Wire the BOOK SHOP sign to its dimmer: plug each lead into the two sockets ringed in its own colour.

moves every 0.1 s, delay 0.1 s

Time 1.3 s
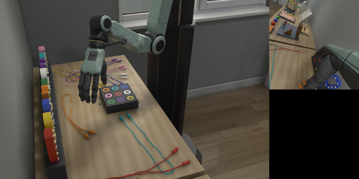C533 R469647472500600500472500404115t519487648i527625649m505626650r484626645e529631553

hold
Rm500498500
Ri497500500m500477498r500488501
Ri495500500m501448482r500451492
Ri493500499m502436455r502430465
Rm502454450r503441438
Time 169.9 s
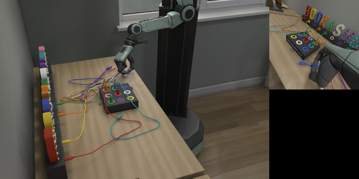C533 R496693592515598491423505436000t524541628i525567630m508554575r486551567e585623655

R500473496515494508500t502517491i503484491
R501476496514494508500
R501477494514494509500t501519491i503483491
R501478492514495510500
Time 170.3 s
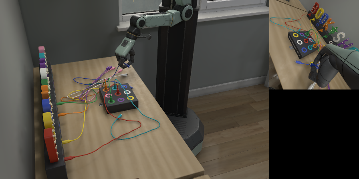C533 R496682591502599514428511432000t524541628i525567630m508554575r486551567e583623657

R501479490513495511500
R502482488512495511500t502518490i503482489
R503485485512495512500
R503489483512495512500
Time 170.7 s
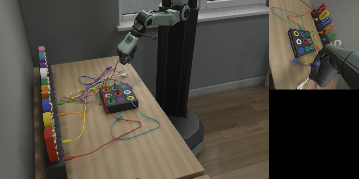C533 R496673587484593533431513429000t523542628i525567631m508554575r486551567e579624658

R503493480511495513500
R503497479510495513500
R503500479510495514500
R503503479509494514500t501516491i503484491
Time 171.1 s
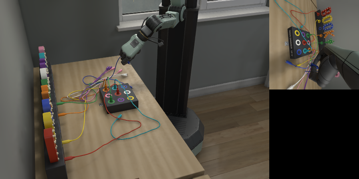C533 R496670579464581546434512426000t524542628i525567631m508554575r486551567e573624654

R503505479508494514500t501512493i502488493r500501500
R503508480507494515500t500508496i501492496m500501499
R504512480506493515500m500501500
R503515482506493515500
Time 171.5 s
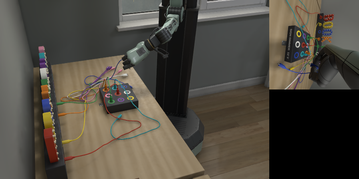C533 R496672570443564551438507422000t524541628i524567631m508554575r486552567e570624649

R502518484505493516500
R500522487504493516500
R496525491504492515500t501509496i502491495
R491524496503492513500t501511494i502489493
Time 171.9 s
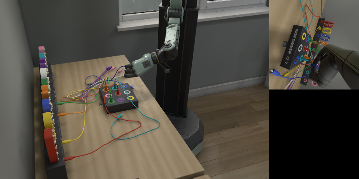C533 R495680563424544549446500416001t523541628i524567631m508555575r486552567e569624643

R488522503502493510500t501513493i503487492
R489517505501495507500t501515492i503486491
R493513504t501517491i503484490
R497509502t501516492i501485491
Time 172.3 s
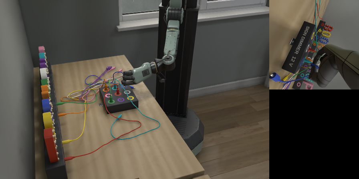C533 R491688564415531543454496411000t524541628i527567631m508555575r486552567e568624640

R499505500t501512494i500489494
R500502500t501508496i501492496
hold
hold
